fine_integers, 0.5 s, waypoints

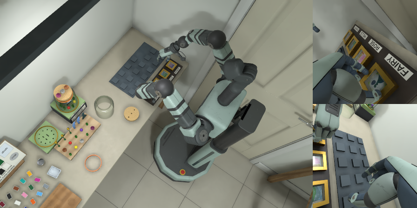R 479 -150 149, 0 0 -100, 76 64 0, 25, tips 13 13 105, 12 65 105, 5 37 62, -8 34 56. L 437 28 43, 2 0 -100, 1 100 0, 24, tips 12 -13 104, 13 -62 105, 5 -36 62, -8 -34 56. Base. Camera 175 720 1526, 11 -39 -91, -82 -55 14
47856,-14995,14918,-13240,-28486,42,2490,1290,1346,10482,1246,6515,10524,531,3678,6248,-823,3357,5567,43703,2825,4324,166,31205,-47,2386,1232,-1285,10380,1283,-6214,10456,521,-3648,6231,-833,-3387,5554,0,0,0

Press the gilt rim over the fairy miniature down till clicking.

48079,-14928,14852,-13039,-28510,70,2433,1310,1412,10482,1286,6586,10569,449,3683,6273,-822,3359,5594,43748,3133,3916,-14,31319,-32,2720,1326,-1302,10504,1276,-6925,10562,518,-3626,6252,-835,-3392,5492,16,62,1
